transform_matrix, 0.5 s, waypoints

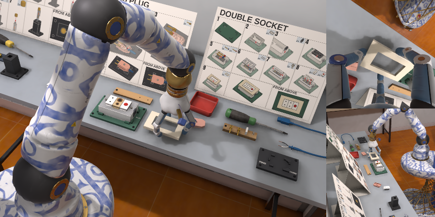R 486 25 30, -1 0 -100, -45 89 0, 76, tips 0 -43 146, 40 24 146, -42 24 147. Base. Camera -63 -413 798, 53 47 -70, 72 -69 9
matrix: -0.895 -0.447 -0.006 0.486 -0.447 0.895 -0.005 0.025 0.008 -0.001 -1.000 0.030; gripper: 0.076; thumb: 0.000 -0.043 0.146; index: 0.040 0.024 0.146; middle: -0.042 0.024 0.147
base: 0.000 0.000 0.000

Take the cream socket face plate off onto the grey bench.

matrix: -0.895 -0.446 0.004 0.486 -0.446 0.895 -0.010 0.026 0.001 -0.010 -1.000 0.015; gripper: 0.078; thumb: 0.000 -0.044 0.146; index: 0.041 0.024 0.146; middle: -0.043 0.024 0.147
